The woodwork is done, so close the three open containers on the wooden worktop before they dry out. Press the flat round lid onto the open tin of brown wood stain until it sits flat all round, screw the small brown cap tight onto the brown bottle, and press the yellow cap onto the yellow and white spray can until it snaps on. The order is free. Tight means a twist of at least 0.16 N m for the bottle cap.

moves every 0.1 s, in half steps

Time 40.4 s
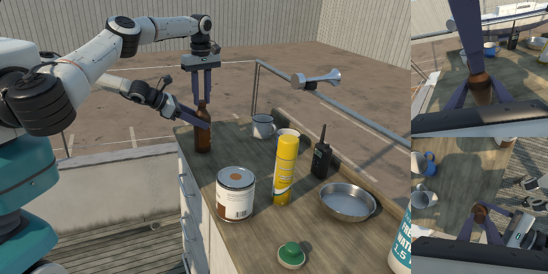C528 R496603508501600499411501455031e447535451 L500622509583553519522500403063e372565491

R501504503504608497500
R502504501502608496500
R501504503502610496500
R502504501502610496500
R502504501502610496500
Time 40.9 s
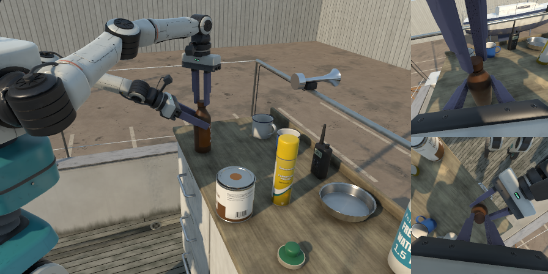C528 R496603508501600499421501561031e447536452 L500622509583553519523500403063e372565491

R502504501502610496500
R502504501502608496500
R502504501501608498500
R502504501499610497500
R503504499499610497500
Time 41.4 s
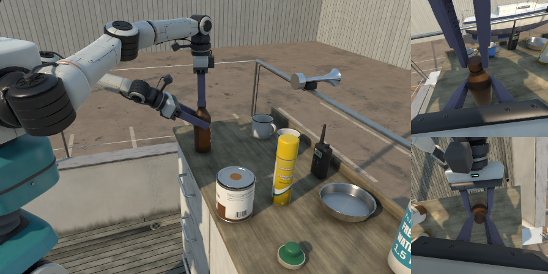C528 R497603509501600499511500599031e446537452 L500622509583553519523500403063e372565491

R501504498501610498500e497498501
R501504498501608498500
R500504500501608498500
R500504500501608498500
R500504500501610498500
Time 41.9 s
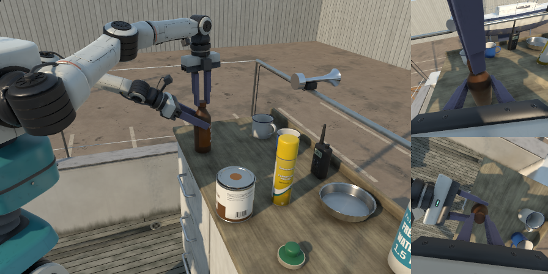C528 R497603508502600499591499543031e446537452 L500622509583553519523500403063e372565491

R500502500501610498500
R500502500503606499500
R502502501503592499500
R501502503501572498500
R500502500500544500500
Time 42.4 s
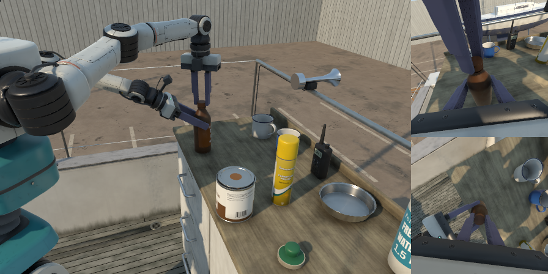C528 R497603509502600499594498465031e446539453 L500622509583553518521501402063e372564491

hold
hold
hold
L500500500500500500500
hold
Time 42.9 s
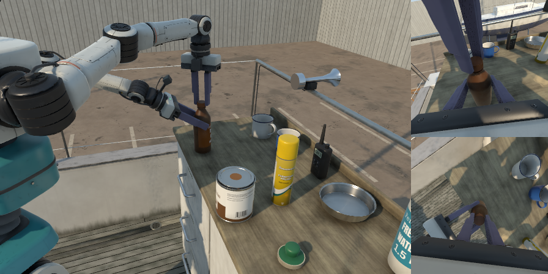C528 R497603508502600499592498462031e446539453 L500622508583553518520501402063e372564492

hold
hold
L502500501500498500527
hold
hold
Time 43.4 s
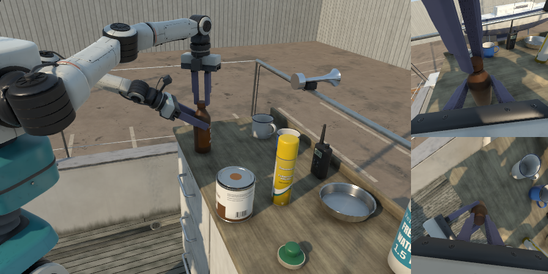C528 R497603508502600499592498462031e446539453 L500622508583553518520501402063e372564492

hold
hold
hold
L488502501500498500500
L464500497497496501500
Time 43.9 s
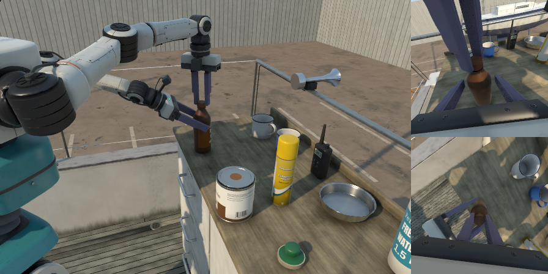C528 R497603508502600499592498461031e446539453 L499622508583553519521501402090e371565492

R500498500 L439496489
R499488497 L420492483
R506480492500500500500 L414488480
R526474477501504498500 L419484480
R546480464501506498500 L432486479
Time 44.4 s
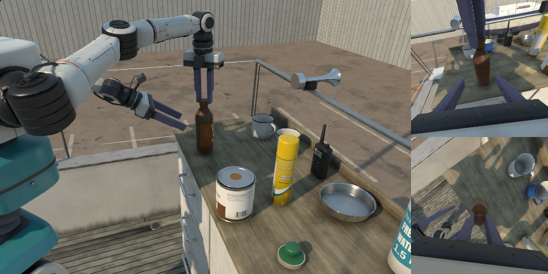C528 R499600506502600499592498460031e446537452 L479619505582553520523500403090e351567504

R558488456500508500500 L450490483
R562494456500510500500 L469494490
R563496454500510500500 L486498496
R563496454500508500500
R563496454498508499500
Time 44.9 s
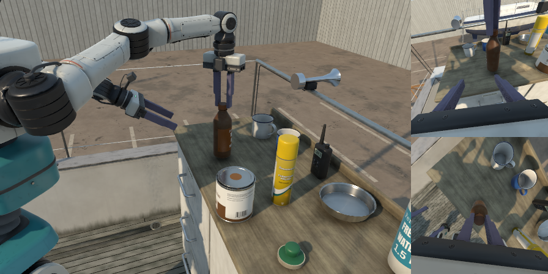C528 R517599492501600499588498452031e454536450 L471618502582553519523500403090e344567507

R562498456499508497500
R562498456501510498500
R562498456500510500500 L498500499
R563498454500508500500
R556502460501508498500
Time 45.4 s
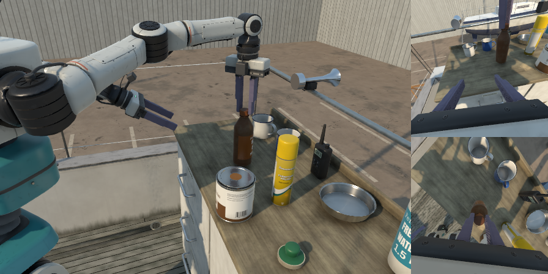C528 R534599480502600499583498445031e466536444 L471618502582554519523500403090e344567507

R540512475501506498500 L500500500501500498500
R522518490
R512516499
R504508502
R500502500
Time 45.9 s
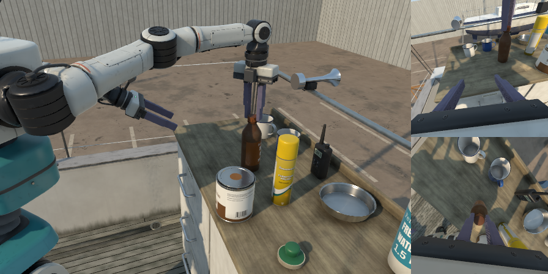C528 R539603478502600499582497443031e472539441 L471618502583553519523500403090e344568507

hold
hold
R500502500500500500519
hold
hold
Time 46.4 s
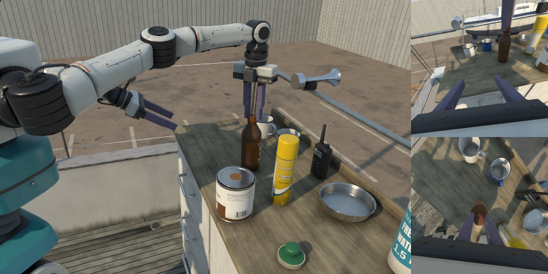C528 R539603478503600499582497443031e472539441 L471618502583553519523500403090e344568507

hold
hold
R500500500
R497492496
R490476489
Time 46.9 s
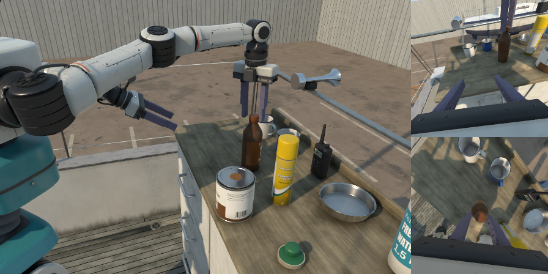C528 R538602477502600499582497443050e471539441 L471618502583553519523500403090e344568507

R481462475
R465454462
R455454455
R454458457499500502500e438460515
R462466463
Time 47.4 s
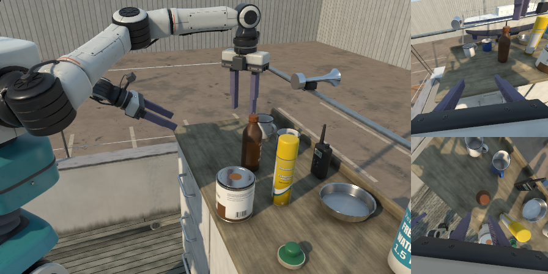C528 R528591467502600500582498443050e455529447 L471618502583553519523500403090e344568507

R473476472
R482484481
hold
hold
R500500500
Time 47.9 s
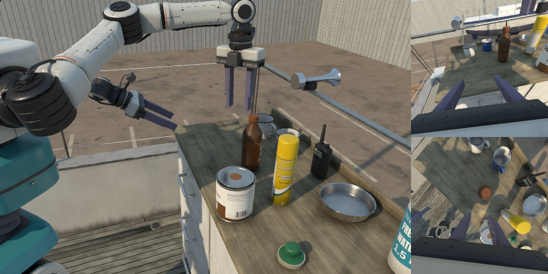C528 R525588464502600499582498443050e450526448 L471618502583553519523500403090e344568507

hold
hold
hold
hold
hold
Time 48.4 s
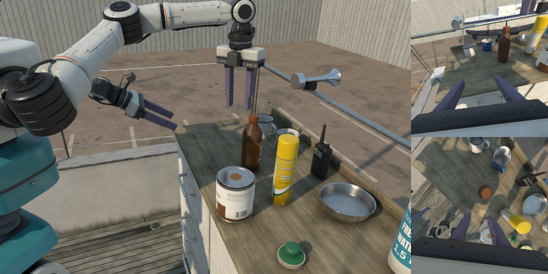C528 R525588464502600499582498443050e450526448 L471618502583553519523500403090e344568507

hold
hold
hold
hold
hold
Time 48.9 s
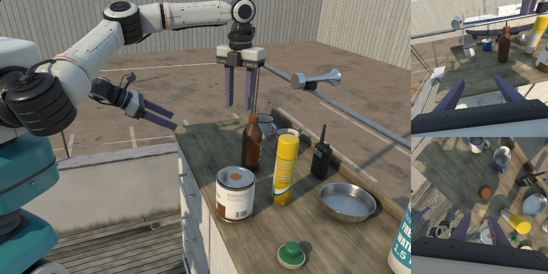C528 R525588464502600499582498443050e450526448 L471618502583553519523500403090e344568507

done
